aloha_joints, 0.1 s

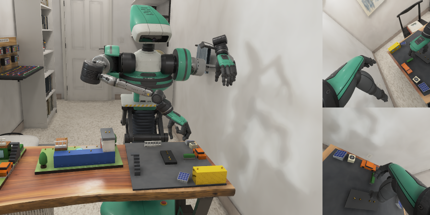R joints 95 21 -104 93 92 -39 -6, 453 101 871, -2 0 -100, 23 97 -1, 44, tips 15 17 124, 24 76 125, 7 76 125, -10 40 66, -21 39 60. L joints -37 80 80 136 89 -90 36, 360 328 1126, 0 -1 -100, -100 1 0, 96, tips 15 12 123, 21 -106 124, 4 -106 125, -13 -107 122, -28 -104 102. Torso joints 251. Base. Camera 1654 -231 1336, -95 19 -25, 19 98 5
[-0.652, 1.389, 1.401, 2.377, 1.546, -1.571, 0.622, 1.00, 0.015, 0.012, 0.123, 0.021, -0.106, 0.124, 0.004, -0.106, 0.125, -0.013, -0.107, 0.122, -0.028, -0.104, 0.102, 1.652, 0.364, -1.821, 1.627, 1.604, -0.673, -0.103, 0.46, 0.015, 0.017, 0.124, 0.024, 0.076, 0.125, 0.007, 0.076, 0.125, -0.010, 0.040, 0.066, -0.021, 0.039, 0.060, 0.251, 0.000, 0.000, 0.000]

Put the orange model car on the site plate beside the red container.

[-0.654, 1.386, 1.398, 2.379, 1.544, -1.568, 0.621, 1.00, 0.015, 0.012, 0.123, 0.021, -0.106, 0.124, 0.004, -0.106, 0.125, -0.013, -0.107, 0.122, -0.028, -0.104, 0.102, 1.571, 0.181, -1.776, 1.419, 1.703, -0.709, -0.306, 0.46, 0.015, 0.018, 0.124, 0.024, 0.076, 0.125, 0.006, 0.077, 0.125, -0.010, 0.040, 0.065, -0.022, 0.039, 0.059, 0.252, 0.000, 0.000, 0.000]
